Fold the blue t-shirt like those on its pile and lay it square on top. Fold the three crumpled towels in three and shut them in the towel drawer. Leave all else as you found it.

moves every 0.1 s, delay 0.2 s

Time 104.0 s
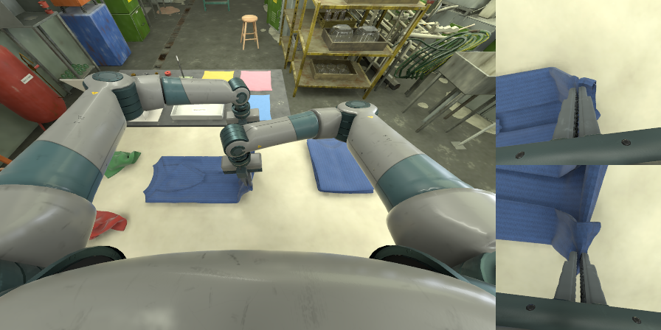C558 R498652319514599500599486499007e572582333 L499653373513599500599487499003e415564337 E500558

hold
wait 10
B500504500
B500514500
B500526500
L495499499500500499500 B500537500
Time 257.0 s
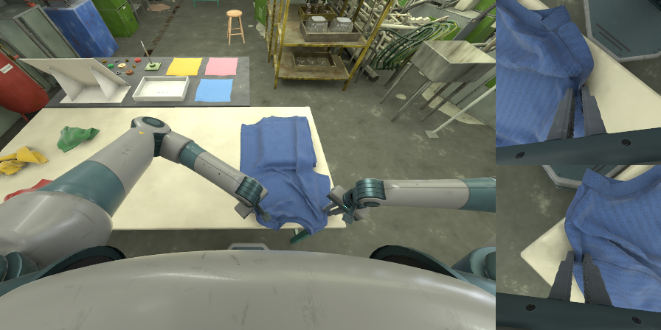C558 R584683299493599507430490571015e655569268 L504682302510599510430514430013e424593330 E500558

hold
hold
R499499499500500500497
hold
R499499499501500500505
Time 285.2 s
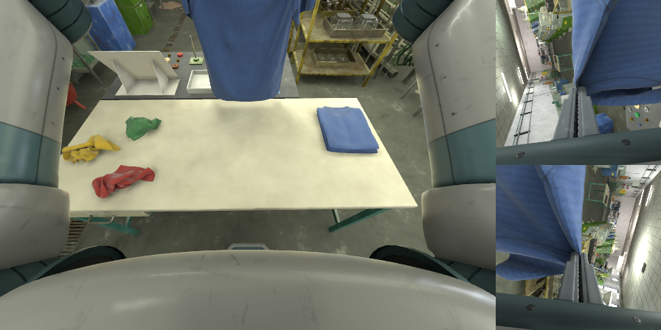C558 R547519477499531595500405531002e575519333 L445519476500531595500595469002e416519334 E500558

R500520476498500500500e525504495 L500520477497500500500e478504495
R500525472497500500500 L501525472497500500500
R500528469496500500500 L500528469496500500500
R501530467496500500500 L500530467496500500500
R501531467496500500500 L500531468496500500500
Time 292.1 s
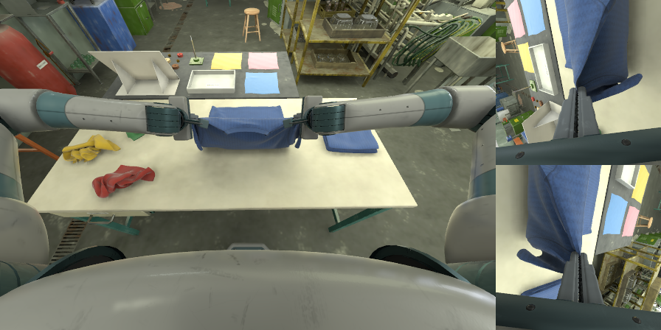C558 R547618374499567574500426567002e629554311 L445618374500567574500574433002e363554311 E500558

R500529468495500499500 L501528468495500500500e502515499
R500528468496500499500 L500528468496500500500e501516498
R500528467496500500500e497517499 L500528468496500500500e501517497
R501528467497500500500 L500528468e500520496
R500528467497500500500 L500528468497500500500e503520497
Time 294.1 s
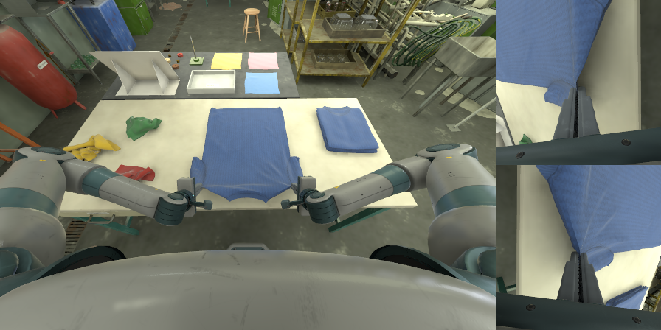C558 R547665321500579561500439579002e627591302 L446665321500580561501561420002e366591302 E500558

R501511481 L501511481
R500507488 L501506488
R500503494 L500503494
hold
hold
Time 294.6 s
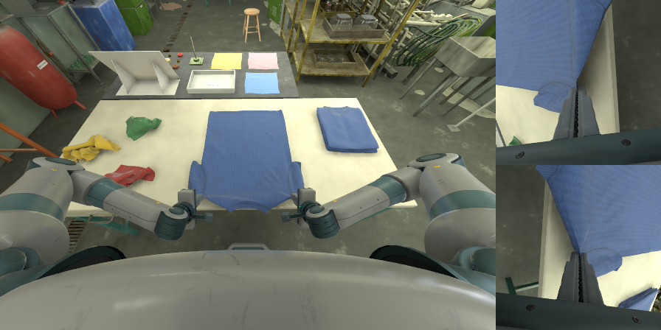C558 R547670313499581559500441581002e626597299 L446670312500581559501559419002e367598298 E500558

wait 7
R500501497499500500500 L500501497499500500500e502498502
R500503495498500500500 L500503494498500500500e502498503
R500506492497500500500 L500506492497500500500
R500508490496500500500 L500508490496500500500
R500510488496500500500 L500510488496500500500
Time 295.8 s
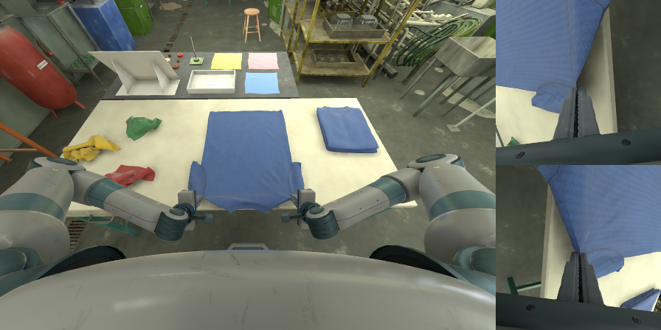C558 R547671312500581558500442581002e626598298 L446671311500581558501558419002e367598298 E500558

R500511487495500500500 L500511486495500500500
R500510487495500500500 L500511486495500500500
R500509488495500500500 L500509488495500500500
R500507490 L500507490
R500506492497500500500 L500505493497500500500
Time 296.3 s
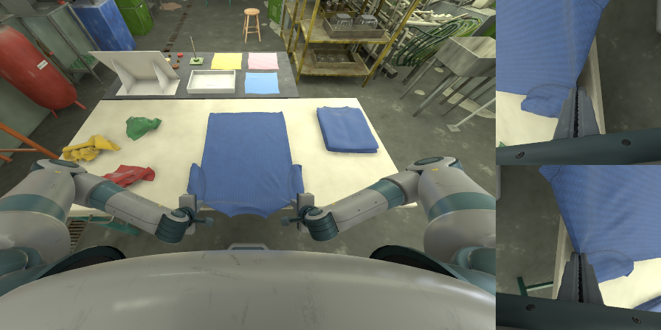C558 R547676307500585553500447585002e626600297 L446676307500585553500553415002e368600297 E500558

L500503495
hold
R500500498
L500500499
hold
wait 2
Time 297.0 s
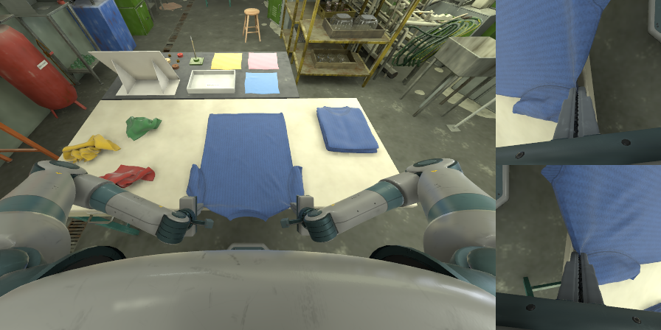C558 R547678305500587550500450587002e626600296 L446678305500587550500550413002e368600297 E500558

hold
R500500499
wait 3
R500501495496500500500e499494505 L500500495496500500500
R500501491493500499500 L500501490492500500500
R500502488490500499500 L500502487489500500500
R500502487489500500500 L500502487489500500500
R500501491491500500500 L500501491492500500500
hold
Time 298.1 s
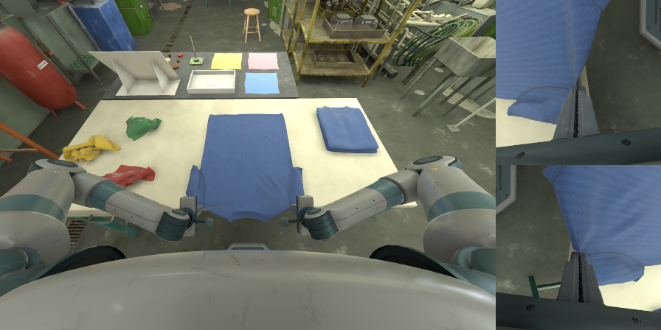C558 R547679303500590545499455590002e625599298 L446679302500590544500544410002e367599297 E500558

hold
hold
hold
R500499499501500500514 L500499499500500500514
hold
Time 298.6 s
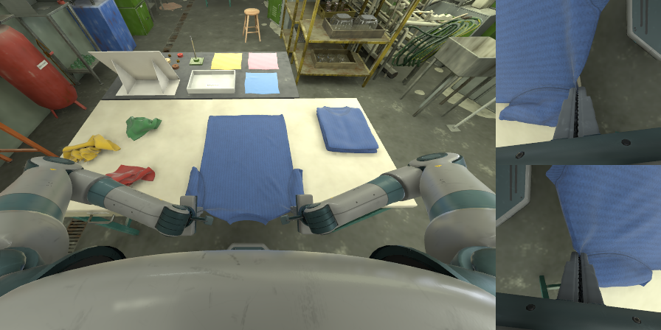C558 R547679301500593537499463593002e626597299 L446679300500593538500538407002e367598298 E500558

hold
hold
hold
hold
R500500499500500500514 L501500499500500500514
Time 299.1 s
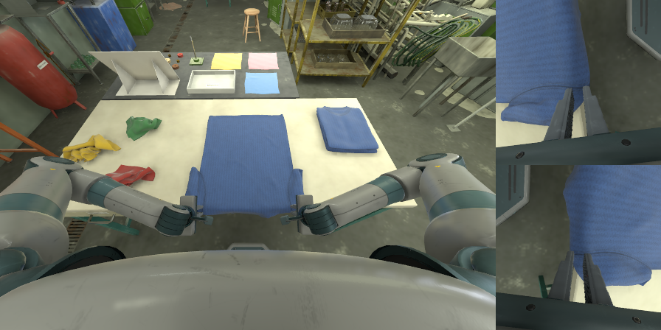C558 R547679301500592538499462592016e626597299 L446679300500593538500538407016e367598298 E500558

R500500498499500500500
R500499498497500500507 L500499498498500500517
R500495498494500500500 L500495498494500500500
R501490499490500500500 L499491498490500500500e497478513
R503483501485500500500 L498483501485500500500e494467516
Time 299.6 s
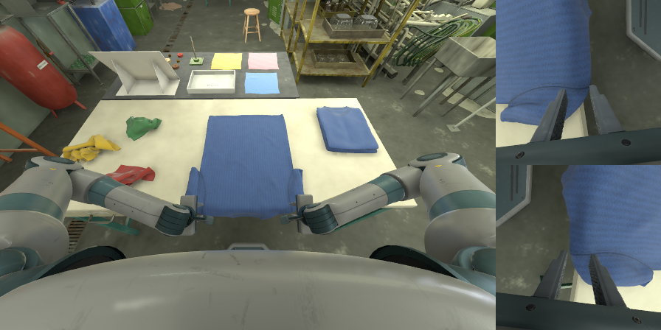C558 R547679300500593536499464593038e626597299 L446679300500593536500536407038e367598298 E500558

R506477504482500500500 L495477504482500500500e490456517
R510471512481500500500 L490471511480500500500
R515468520481500500503 L484468519481500500503
R522469530484501500500 L478469529484500499500
R525473536488501500500 L473472535488499499500
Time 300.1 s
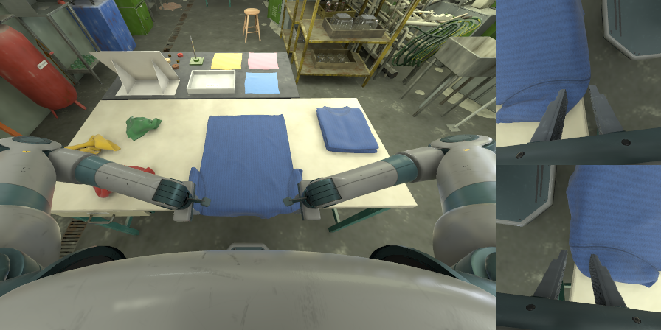C558 R550671303500599515499485599039e629584303 L443671302499599514500514401038e364584304 E500558

R520481528492500500500 L478481528492499499500
R512489515
L496496504
hold
R500500499
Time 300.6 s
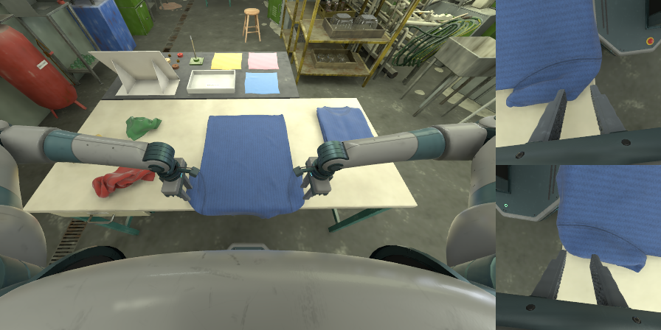C558 R557663314500600500499500600041e636567302 L435663313500600500500500400041e356567302 E500558

R500500499
hold
hold
hold
hold
L500500499
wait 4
B505500507
B516501519
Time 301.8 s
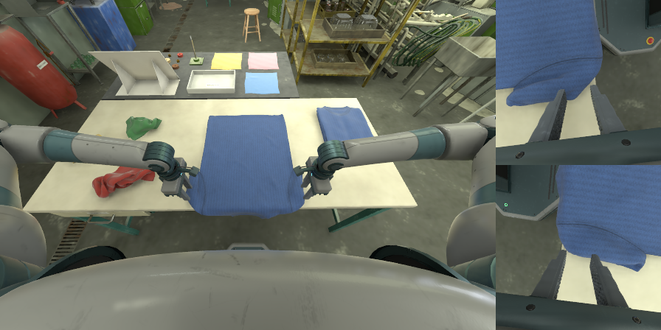C558 R558663314500600500499500600041e636567302 L435663313500600500501500400041e356566302 E500558

L499501501 B528503533
B537505545
L498502503 B544506555
R498499500500500500500 B549506560
B550506561
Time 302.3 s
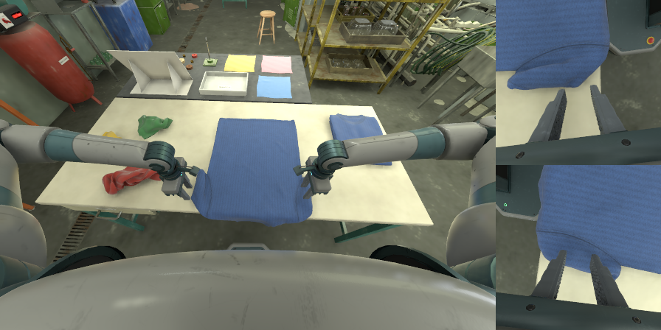C558 R557663315500600500499500600041e636567304 L435663315500600500501500400041e356567303 E500558

B547506558
B541506552
B532504542
B522503528
B510501513
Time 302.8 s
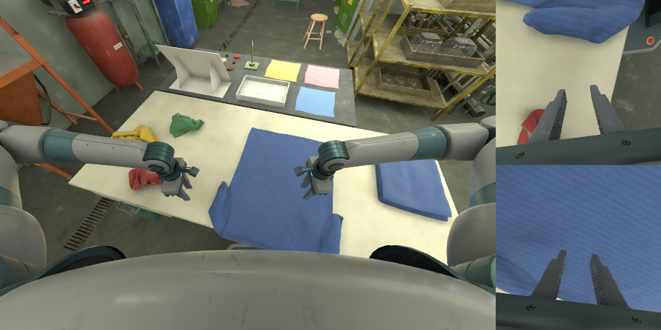C558 R557663313500600500499500600041e637567301 L435663313500600500501500400041e356566301 E500558

hold
hold
hold
hold
hold
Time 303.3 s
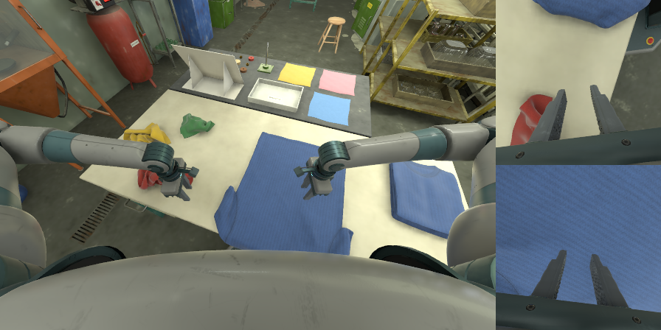C558 R558662313500600500499500600041e637567302 L435663313500600500501500400041e356567302 E500558

hold
hold
hold
hold
hold
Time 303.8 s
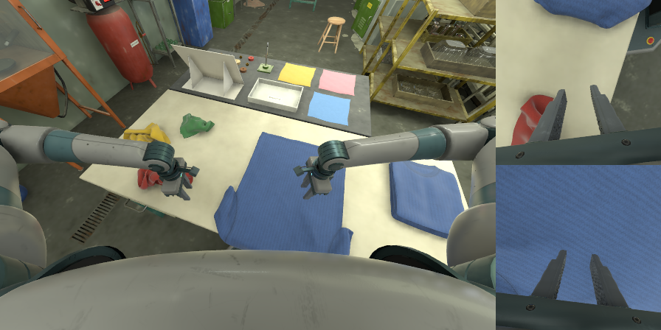C558 R558663314500600500499500600041e637567301 L435663313500600500501500400041e356567301 E500558

hold
R499499501501504500500 L502500498500498500500
R498499502501508501500 L504500497500495500500
R496499504502513501500 L506500495500492500500
R495499507503517501500 L508501495500490500500
